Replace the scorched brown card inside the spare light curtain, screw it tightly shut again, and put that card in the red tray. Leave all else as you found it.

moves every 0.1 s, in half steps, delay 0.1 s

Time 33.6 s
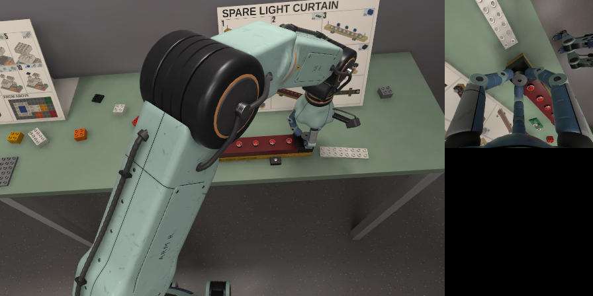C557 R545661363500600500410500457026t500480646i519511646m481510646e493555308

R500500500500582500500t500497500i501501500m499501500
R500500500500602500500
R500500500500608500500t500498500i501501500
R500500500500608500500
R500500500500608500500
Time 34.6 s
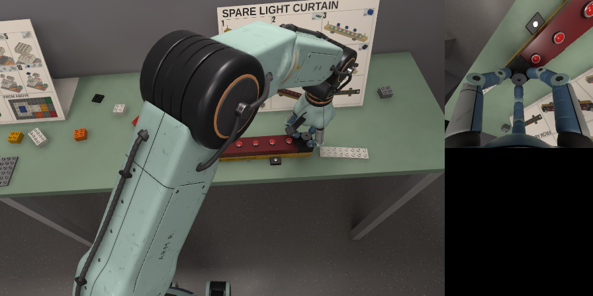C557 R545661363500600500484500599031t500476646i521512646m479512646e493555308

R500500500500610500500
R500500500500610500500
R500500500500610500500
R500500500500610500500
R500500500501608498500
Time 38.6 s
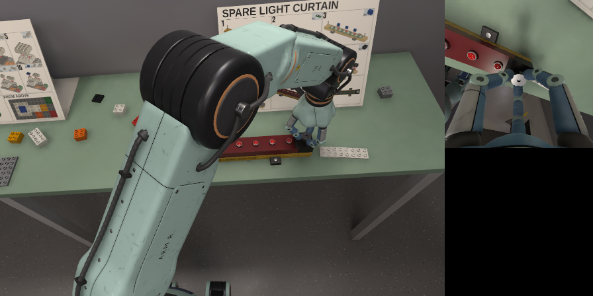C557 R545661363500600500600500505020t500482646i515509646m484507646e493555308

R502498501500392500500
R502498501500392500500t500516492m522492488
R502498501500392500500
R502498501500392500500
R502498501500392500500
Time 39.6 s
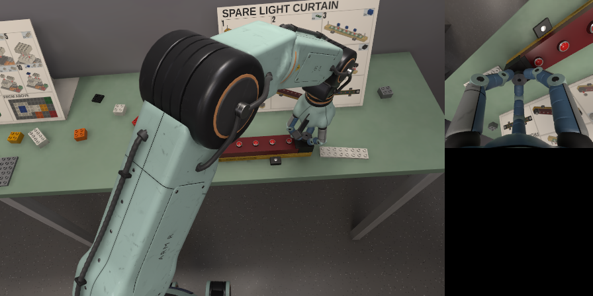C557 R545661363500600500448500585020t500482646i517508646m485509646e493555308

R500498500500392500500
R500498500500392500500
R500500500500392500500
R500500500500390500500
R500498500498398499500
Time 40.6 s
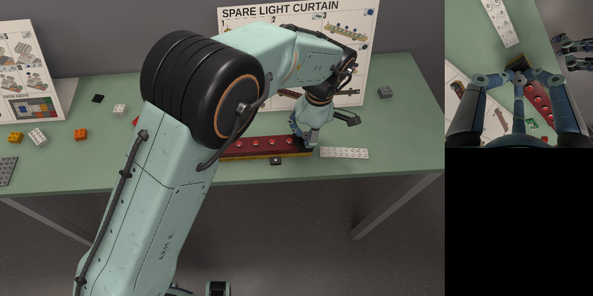C557 R545661363500600500413500450020t500482646i516509646m485509646e493555308

R503500499500502500500t500503498i496498498m504498498
R503500499500506500500t500499500i501501500m499500500
R500500500500510500500t500497500i503501500m498501500
R500500500500516500500t500496500i503501500m498501500
R500500500500536500500i502501500
R500500500500560500500t500499500
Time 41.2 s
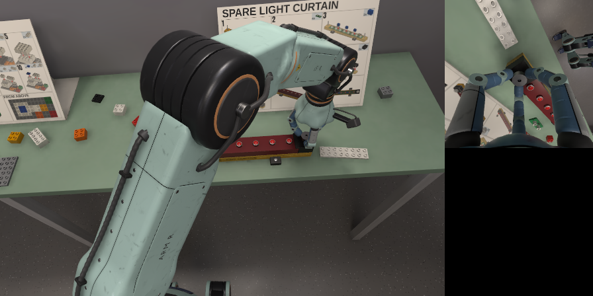C557 R545660363500600500410500457026t500479646i519511646m482510647e493555308

R500500500500582500500t500499500m498501500
R500500500500600500500i501501500
R500500500500606500500t500498501m498501500
R500500500500608500500
R500500500500610500500
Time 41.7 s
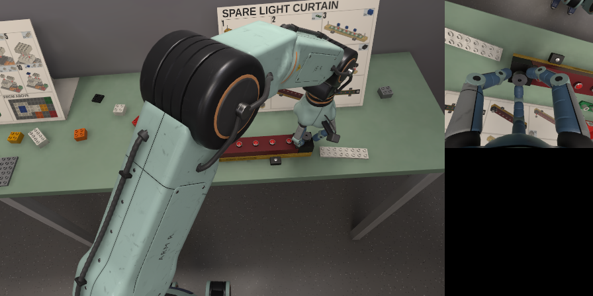C557 R545660363500600500406500535031t500477646i520512646m480511647e493555308

R500500500500610500500
R500500500500610500500
R500500500500608500500
R500500500500610500500
R500500500500608500500
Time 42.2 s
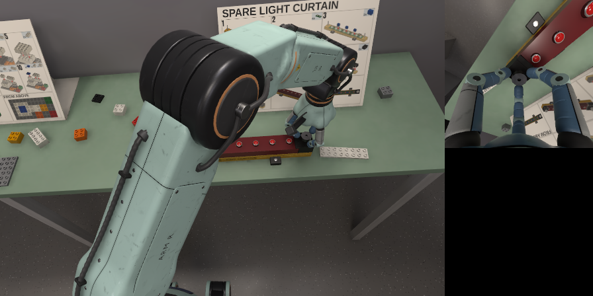C557 R545660363500600500484500599032t500476647i521512646m479512647e493555308

R500500500500610500500
R500500500500610500500
R500500500500608500500
R500500500502608501500
R500500500502610501500
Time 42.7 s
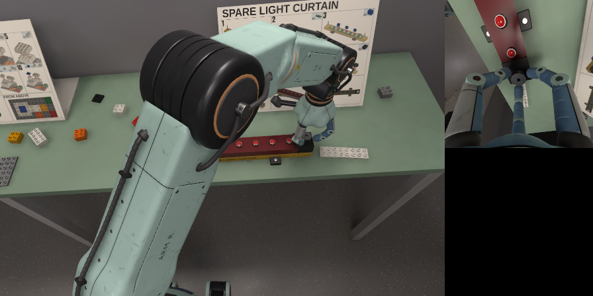C557 R545660363500600500577500564032t500476647i521512646m479512647e493555308

R500500500500608500500
R500500500500612500500
R500500500500608500500
R500500500500610500500
R500500500500608500500
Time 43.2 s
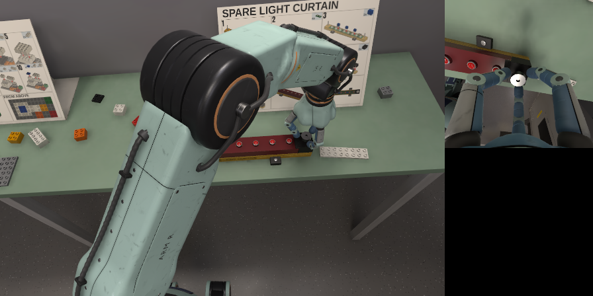C557 R545660363500600500593500464032t500476647i521512646m479512647e493555308

R500500500500610500500
R500500500500610500500
R500500500500608500500
R500500500500610500500
R500500500500610500500
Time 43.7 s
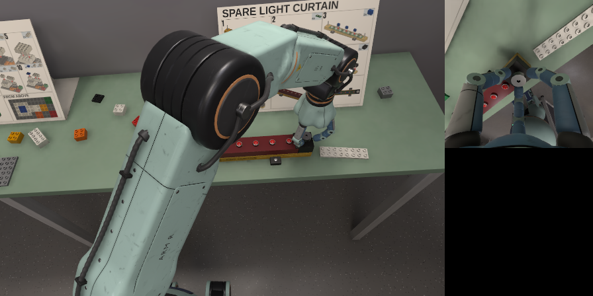C557 R545661363500600500517500402032t500476647i521512646m479512647e493555308

R500500500498602499500
R500500500498562499500
R500500500500522500500
hold
hold
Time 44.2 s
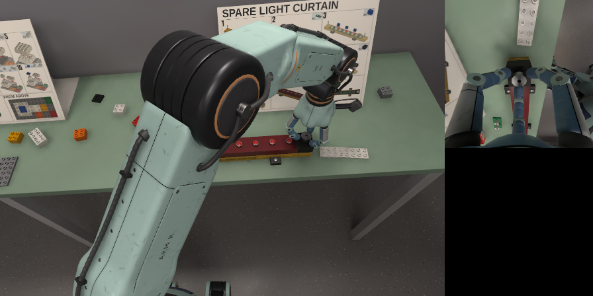C557 R545661363500600500449500414032t500476647i521512646m479512647e493555308

R500500500500498500500t500505500i496498500m505498500
R499500502500496500500
R500500500500494500500t500505500i496498500m505497500
R500500500500494500500t500505500i496498500m501499500
R500500500500490500500t500505500i496497500
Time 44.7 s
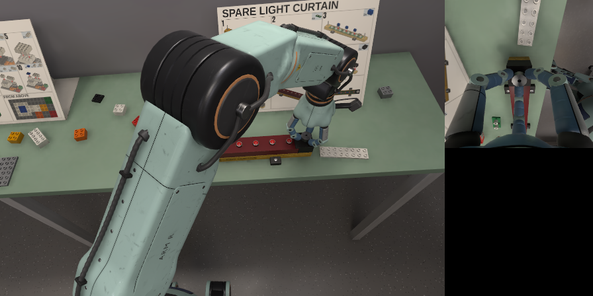C557 R545660363500600500452500412024t500481647i517510646m482510647e493555308

R500500500500482500500t500504498i496497498m506497497
R500500500500464500500t500509495i489493494m515492493
R500500500500442500500t500513492i484490490m520489489
R500500500500418500500t500512494i486492492m518490491
R500500500500400500500t500512494i485492492m518490490
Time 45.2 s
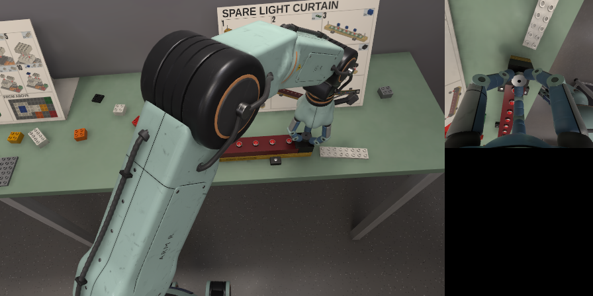C557 R545661363500600500479500402020t500483646i515509646m483509647e493555308

R500498500500394500500t500514493i483491490m520489488
R501498498500392500500t500515492i482490489m522488487
R501498498500392500500t500516492i481490488m523488486
R501498498500392500500
R501498498500390500500
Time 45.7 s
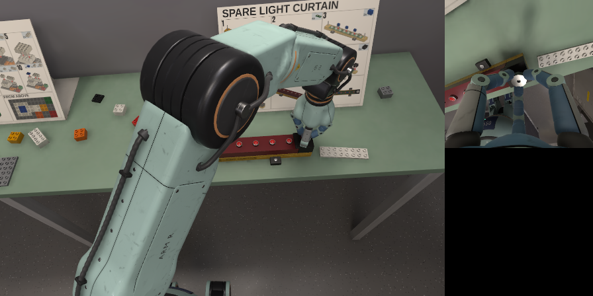C557 R545661363500600500571500429019t500483646i515508646m483509646e493555308

R503498499500392500500
R503498499500392500500
R503498499500390500500
R503498499500392500500
R504498500500392500500
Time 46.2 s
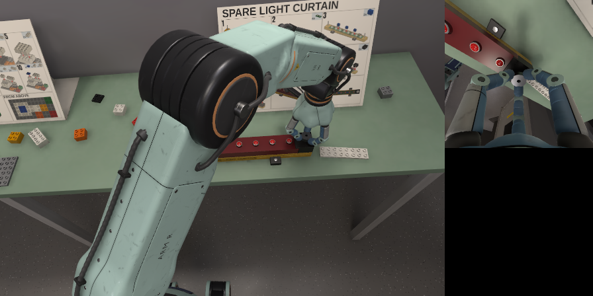C557 R545661363500600500597500526019t500483646i515508645m484509646e492555308

R504498500500392500500
R504498500500392500500i480492489m522488487
R504498501500390500500
R504498501500392500500
R504498501500390500500
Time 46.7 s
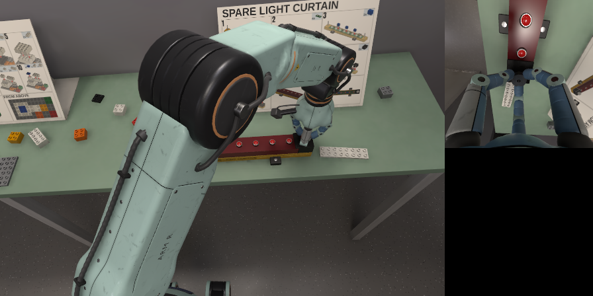C557 R545661363500600500527500596019t500482646i516508646m484509646e492555308

R504498501500390500500
R504498501500392500500
R503498503500392500500i479492488m521487487
R503498503500392500500
R501498503500392500500
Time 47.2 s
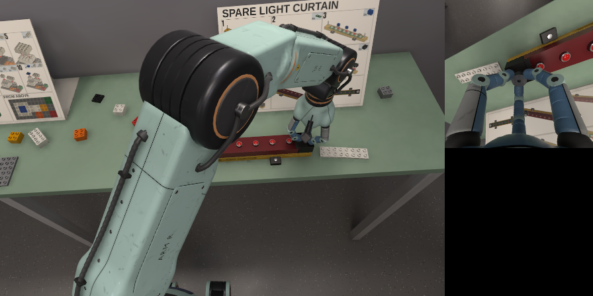C557 R545660362500600500431500572019t500483646i516508646m484509646e493555308

R501498503502390501500
R501498503502390501500
R501498503500390500500
R501498503500398500500
R499498502500436500500
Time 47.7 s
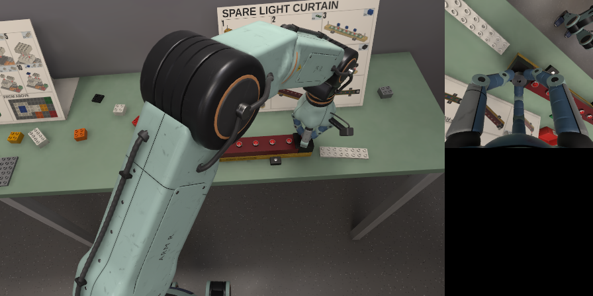C557 R545660362500600500403500477019t500483646i515509646m484509646e493555308

R499498502501478498500
hold
hold
R499498502500504500500t500512494i484494492m517490491
R499498502500506500500t500504498i494498497m506496497
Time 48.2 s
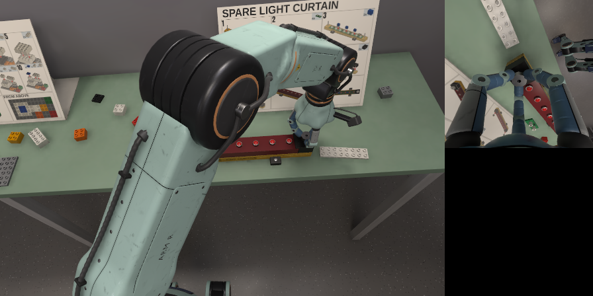C557 R545660363500600500413500450019t500483646i515509646m484509646e493555308

R499500502500510500500t500499500i501500500m499500500
R500500500500518500500t500497500i502501500m497501500
R500500500500538500500t500495500i503502500m496502500
R500500500500560500500
R500500500500582500500t500498500
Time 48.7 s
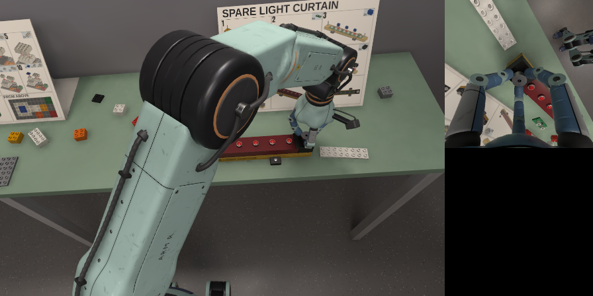C557 R545660363500600500406500465026t500480646i519510646m481511647e493555308

R500500500500598500500
R500500500500606500500t500499500i501501500
R500500500500606500500
R500500500500606500500
R500500500500608500500t500499500
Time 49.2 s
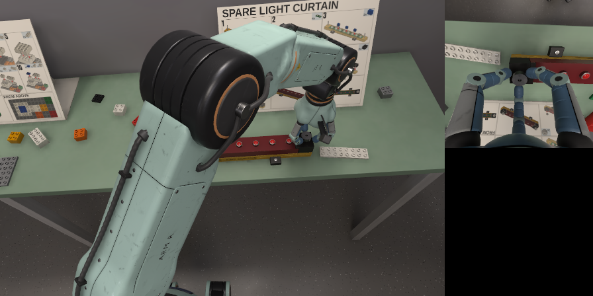C557 R545660363500600500415500553031t500477646i520512646m479512647e493555308

R500500500500608500500
R500500500500606500500
R500500500500604500500
R500500500500606500500
R500500500500608500500
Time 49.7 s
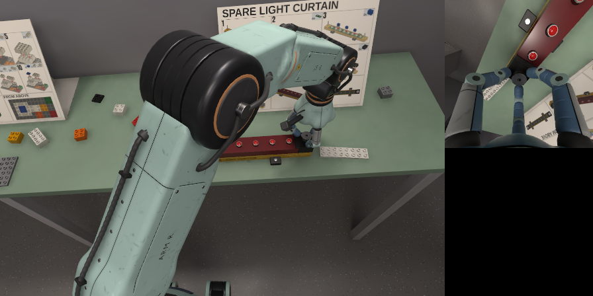C557 R545660363500600500501500600032t500476646i521512646m479512647e493555308

R500500500500606500500
R500500500500606500500
R500500500500606500500
R500500500501606498500
R500500500501606498500
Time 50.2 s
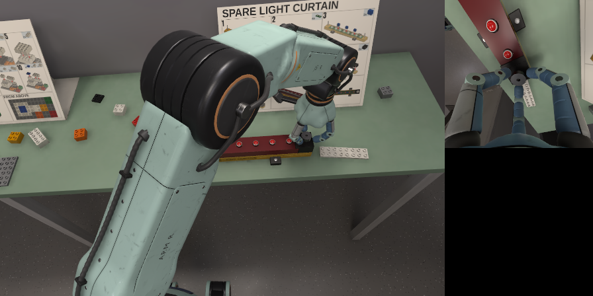C557 R545660363500600500586500551032t500476646i521512646m479512647e493555308

R500500500500608500500
R500500500500608500500
R500500500500604500500
R500500500500600500500
R500500500501562498500
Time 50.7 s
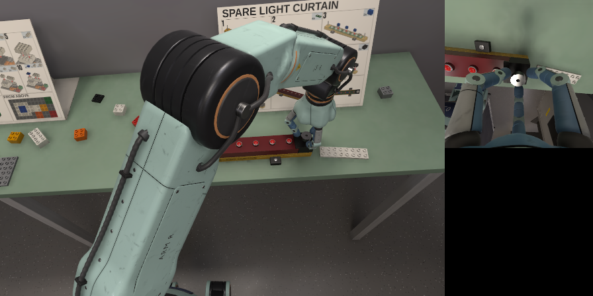C557 R545660363500600500589500454032t500476646i521512646m479512647e493555308

hold
R500500500500502500500
R500500500
Rt500504500i496498500m505497499
R500500500500498500500
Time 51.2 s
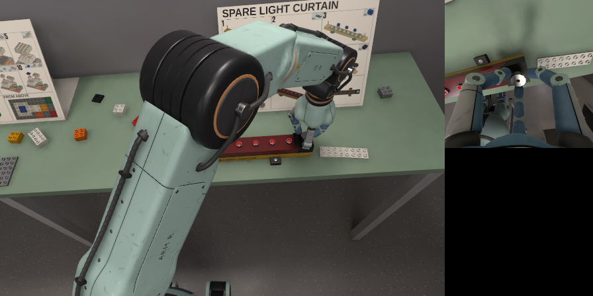C557 R545660363500600500573500431032t500476646i521512646m479512647e493555308

R500500500500496500500t500504500i496498500m505497500
R500500500500494500500t500504500i496498500m499500500
R500500500500494500500t500499500i496498500
R500500500500490500500i496498500
R500500500500482500500t500506498i494496497m509495497
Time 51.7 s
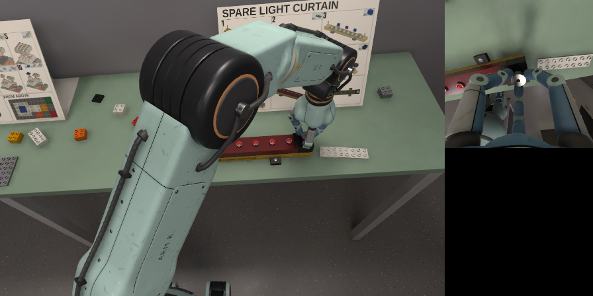C557 R545660363500600500575500434024t500480647i516509647m481511647e493555308

R500500500500464500500t500511496i489493493m515492494
R500500500500442500500t500509497i491494494m511494495
R500500500500420500500t500509496i490493494m512494494
R500500500500402500500t500511495i488491493m514493493
R500500500500394500500t500513494i486490491m516492491
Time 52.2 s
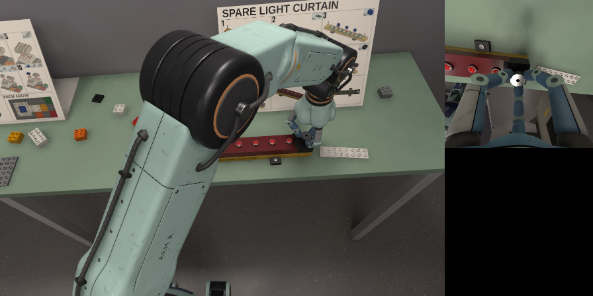C557 R545660363500600500596499473021t500481646i514509646m483509646e493555308

R500498500499394502500t500515493i484489490m518490490
R500498500499392502500t500516492i482488488m519489489
R501498498500392500500t500517492i481487487m520488488
R501498498500394500500
R501498498500396500500
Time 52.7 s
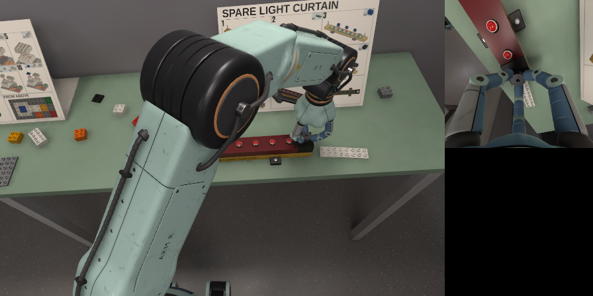C557 R545660363500600500573500568019t500481646i514509646m485509646e493555308

R501498498500394500500
R503498499500392500500
R503498499500394500500
R503498499500394500500
R503498499500394500500
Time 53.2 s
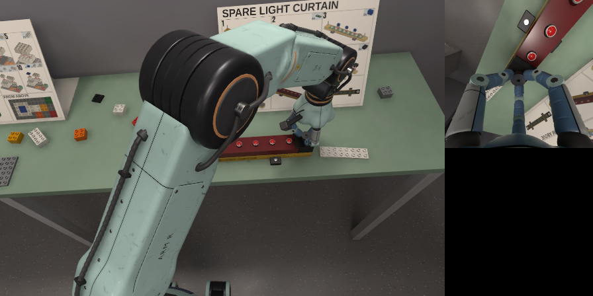C557 R545660363500600500481500598019t500481646i514509646m485509646e493555308

R504498500500394500500
R502500501500394500500
R502500501501394498500i482487488
R502500501501394498500
R504500501500394500500
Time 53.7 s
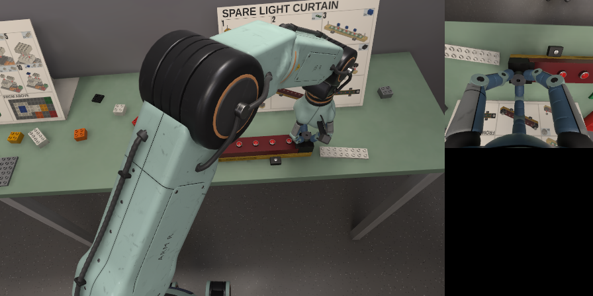C557 R545660363500600500406500535019t500482646i514509646m485510646e492554308

R504500501500394500500
R502498501500402500500
R502496501500440500500
R502494501500478500500
hold
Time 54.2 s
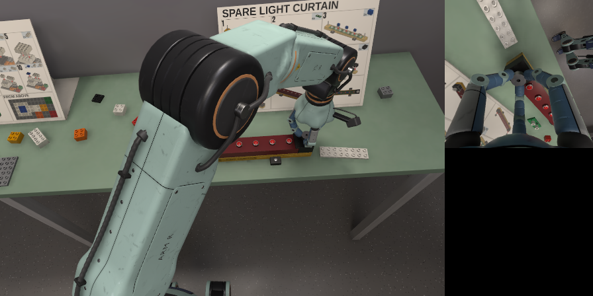C557 R545660363500600500413500452019t500482646i514509646m485510646e493554308

Rt501514493i484488490m515488491
Rt501515492i482487488m517487489
R501498503t501516492i481486488m518486488
Rt501516492
Rt501516492
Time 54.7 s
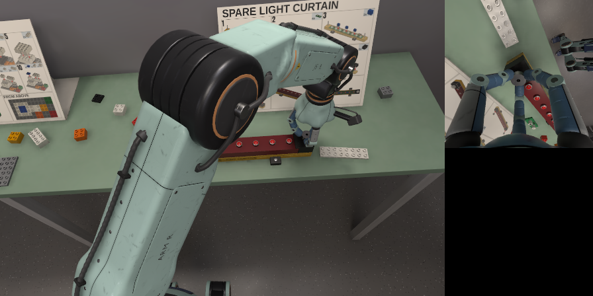C557 R545659363500600499413500450019t500482646i514509646m485510646e492554308

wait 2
R502486501
R502470501
R504454501501504498500
R511448500500508500500t501515493i485489491m516489491
R531460493500518500500t501512494i488491493m512491493
